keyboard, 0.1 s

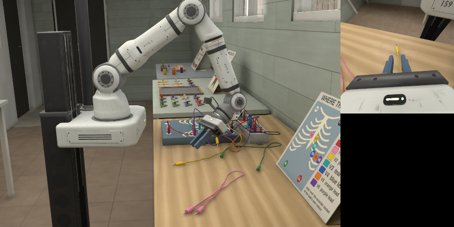R 81 442 1349, -70 63 -33, -42 0 91, 21. Base. Camera 1312, -1 23 97, 100 3 0

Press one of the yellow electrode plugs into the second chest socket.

> f2
